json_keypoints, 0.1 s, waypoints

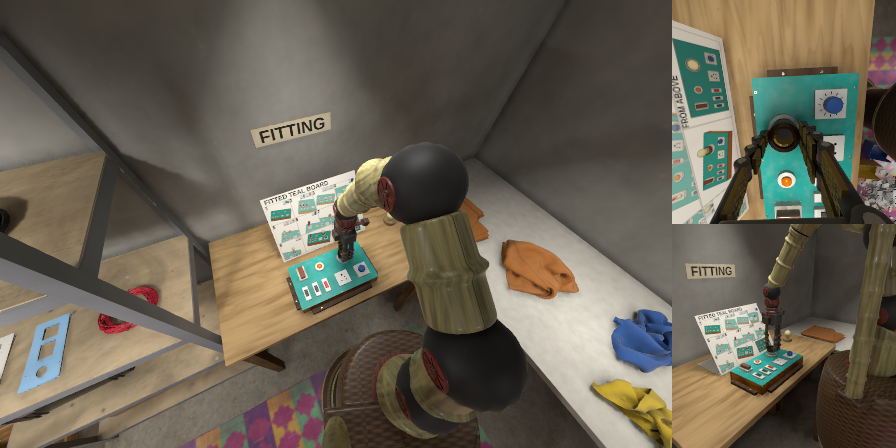R 506 118 101, 0 0 -100, -94 -34 0, 48. Base. Camera 47 186 914, 59 -5 -80, -8 -100 0
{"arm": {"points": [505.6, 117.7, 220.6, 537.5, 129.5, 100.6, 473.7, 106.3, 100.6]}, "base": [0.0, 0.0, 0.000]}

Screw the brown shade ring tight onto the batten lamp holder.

{"arm": {"points": [505.4, 117.6, 217.7, 534.3, 128.3, 97.7, 476.5, 107.3, 97.7]}, "base": [0.4, 0.5, 0.000]}
